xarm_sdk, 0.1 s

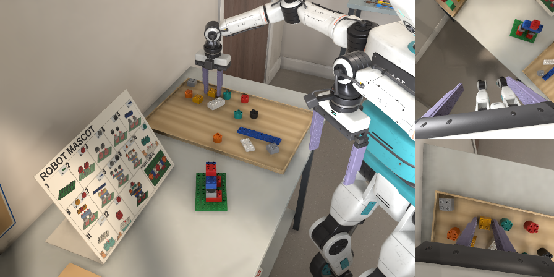R 325 -701 22, 0 0 -100, -67 74 0, 45. L 368 60 277, 0 0 -100, 0 -100 0, 128. Base. Camera 977 673 1001, -32 -71 -63, -91 42 0
right.set_servo_cartesian([325.2, -701.0, 22.0, 179.8, 0.3, -138.0])
right.set_gripper_position(296)
left.set_servo_cartesian([368.2, 60.3, 276.8, 179.9, 0.0, 0.1])
left.set_gripper_position(850)
base.move(0.0, 0.0, 0.0)

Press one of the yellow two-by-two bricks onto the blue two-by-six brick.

right.set_servo_cartesian([325.1, -700.7, 21.4, 179.9, 0.2, -138.0])
left.set_servo_cartesian([368.2, 60.3, 276.7, 180.0, 0.0, 0.1])
